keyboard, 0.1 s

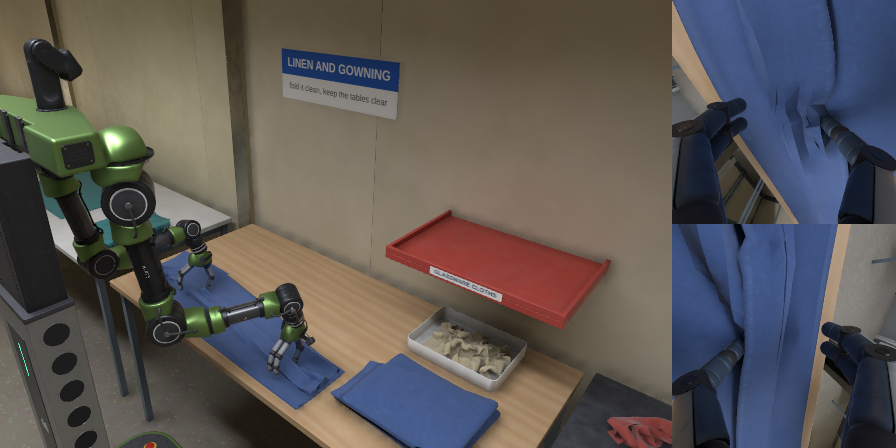R -148 1067 1227, -26 92 -29, -55 -39 -74, 81, tips 0 -50 145, 12 48 147, -12 48 147. L -542 1068 1671, -25 93 -28, 88 34 34, 81, tips 0 50 145, 12 -48 147, -12 -48 146. Base. Camera 1107, 1 43 90, 100 -1 0

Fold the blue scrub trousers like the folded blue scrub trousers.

R> r1 w1 k1 j1 x10 thumb 0 1 0 index 0 -1 0 middle 0 -1 0 L> d1 f1 x9 thumb 0 -1 0 index 0 1 0 middle 0 1 0
